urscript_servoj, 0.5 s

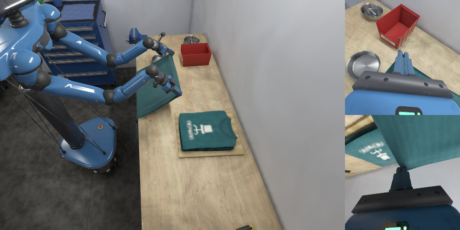R joints -5 51 77 -14 -83 15, 813 -207 1096, 71 -19 -68, 25 97 0, 3. L joints -8 48 78 -26 -79 -150, 811 211 1095, 72 34 -60, 45 -89 5, 3. Torso joints 621. Base. Camera 645 -1002 1991, 9 58 -81, 99 -12 3
servoj([-0.0856, 0.8840, 1.3446, -0.2491, -1.4444, 0.2694]) # right
rq_move(247) # right
servoj([-0.1396, 0.8461, 1.3546, -0.4589, -1.3814, -2.6181]) # left
rq_move(246) # left
set_torso([0.621])
set_base([0.000, 0.000, 0.0000])

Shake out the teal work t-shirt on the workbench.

servoj([-0.0852, 0.8848, 1.3407, -0.2509, -1.4413, 0.2705]) # right
rq_move(240) # right
servoj([-0.1403, 0.8476, 1.3493, -0.4629, -1.3788, -2.6163]) # left
rq_move(252) # left
set_base([0.069, 0.002, 0.0000])
